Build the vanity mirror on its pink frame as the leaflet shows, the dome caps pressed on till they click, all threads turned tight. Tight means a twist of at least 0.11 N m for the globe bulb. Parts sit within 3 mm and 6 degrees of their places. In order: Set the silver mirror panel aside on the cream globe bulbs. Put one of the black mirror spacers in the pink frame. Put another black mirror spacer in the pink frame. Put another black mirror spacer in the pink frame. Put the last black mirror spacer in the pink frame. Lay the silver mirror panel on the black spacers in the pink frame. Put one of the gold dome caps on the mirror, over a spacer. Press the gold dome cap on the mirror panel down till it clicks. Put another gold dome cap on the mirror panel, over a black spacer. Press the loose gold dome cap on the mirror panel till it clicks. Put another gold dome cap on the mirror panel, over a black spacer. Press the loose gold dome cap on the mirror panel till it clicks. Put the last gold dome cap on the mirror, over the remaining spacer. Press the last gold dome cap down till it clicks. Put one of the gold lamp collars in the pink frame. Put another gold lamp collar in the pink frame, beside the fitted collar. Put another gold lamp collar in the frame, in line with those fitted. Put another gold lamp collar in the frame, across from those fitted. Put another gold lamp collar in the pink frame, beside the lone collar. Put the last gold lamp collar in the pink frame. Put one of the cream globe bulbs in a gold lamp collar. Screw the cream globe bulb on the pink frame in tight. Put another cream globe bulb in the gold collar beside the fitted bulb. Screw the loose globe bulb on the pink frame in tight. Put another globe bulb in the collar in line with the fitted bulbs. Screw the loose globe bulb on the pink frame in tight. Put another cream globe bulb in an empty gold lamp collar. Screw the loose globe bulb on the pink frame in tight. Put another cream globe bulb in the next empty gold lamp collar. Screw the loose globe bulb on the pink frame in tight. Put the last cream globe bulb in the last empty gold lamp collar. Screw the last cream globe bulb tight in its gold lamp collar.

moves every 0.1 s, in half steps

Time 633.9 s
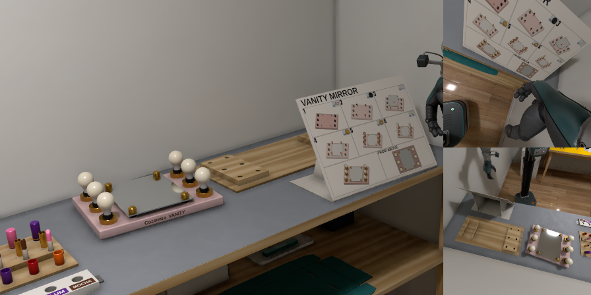C519 R644619615515589458470545584060t514509624i524585626m506584625r490540566l479539560e716562568

B470480487
B478485491
B486490494
hold
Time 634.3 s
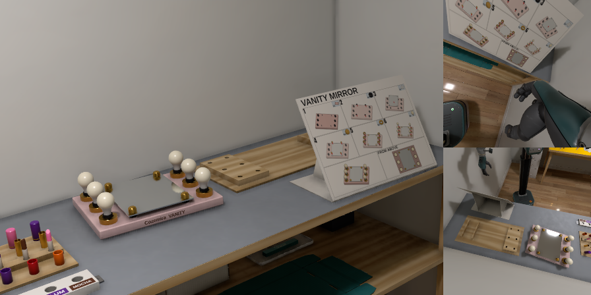C519 R663619616514589457473545585060t514509624i524585626m506584625r490540566l479539560e730562567

hold
hold
hold
hold
